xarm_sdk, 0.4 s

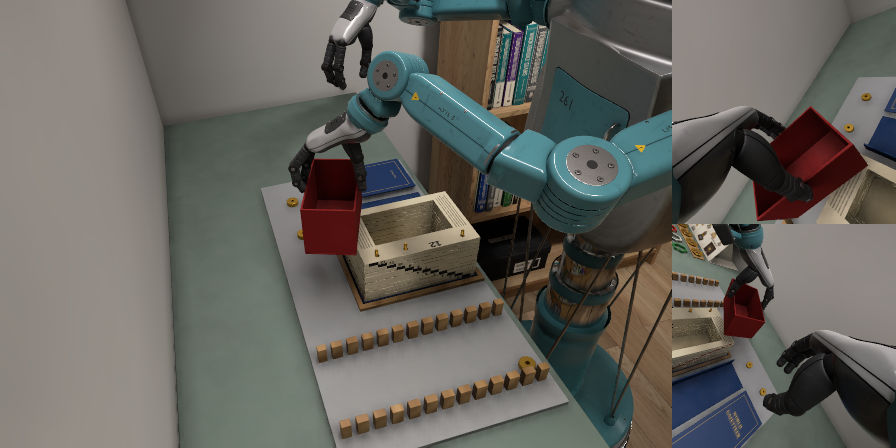R 479 -241 312, 0 0 -100, 91 41 0, 45, tips 15 17 124, 24 77 126, 6 77 126. L 587 -10 237, 1 0 -100, -93 38 -1, 84, tips 15 2 125, 24 -99 126, 7 -96 125. Base. Camera 756 698 748, -18 -75 -64, -96 28 -5
right.set_servo_cartesian([478.7, -240.8, 312.2, 179.9, -0.1, 114.4])
right.set_gripper_position(398)
right.move_thumb(15.2, 16.8, 124.3)
right.move_index(23.9, 77.0, 125.5)
right.move_middle(6.3, 76.6, 125.7)
left.set_servo_cartesian([586.7, -10.3, 237.1, -179.6, 0.2, -112.3])
left.set_gripper_position(744)
left.move_thumb(15.1, 1.6, 125.3)
left.move_index(23.7, -98.7, 126.5)
left.move_middle(6.6, -96.2, 125.2)
base.move(0.0, 0.0, 0.0)

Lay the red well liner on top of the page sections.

right.set_servo_cartesian([478.7, -240.7, 312.0, 179.9, 0.0, 114.4])
right.move_thumb(15.2, 16.6, 124.3)
right.move_index(24.2, 76.8, 125.5)
right.move_middle(6.3, 76.6, 125.6)
left.set_servo_cartesian([550.5, -12.3, 238.0, -179.8, 0.2, -129.9])
left.set_gripper_position(615)
left.move_thumb(15.0, -7.5, 126.5)
left.move_index(23.6, -97.1, 127.4)
left.move_middle(6.6, -89.2, 125.2)
